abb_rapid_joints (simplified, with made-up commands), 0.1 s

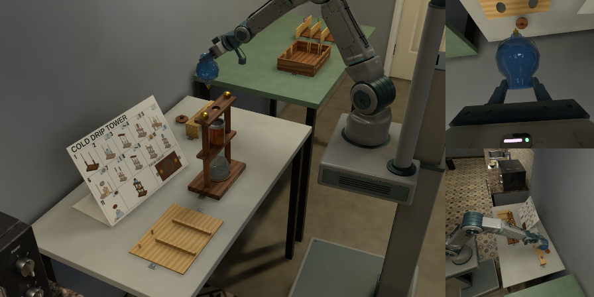R joints 27 33 15 100 -15 -3 4, 733 -160 320, 78 -9 -62, 12 99 0, 53. Torso joints 596. Base. Camera -68 1550 1167, 33 -76 -56, -92 -39 -1
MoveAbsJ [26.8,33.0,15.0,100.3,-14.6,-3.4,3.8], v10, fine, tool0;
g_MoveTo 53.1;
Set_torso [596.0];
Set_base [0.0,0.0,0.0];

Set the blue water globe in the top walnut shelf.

MoveAbsJ [36.8,29.6,30.1,100.8,-18.3,4.0,1.0], v800, fine, tool0;
g_MoveTo 46.7;
Set_base [0.1,0.0,0.0];
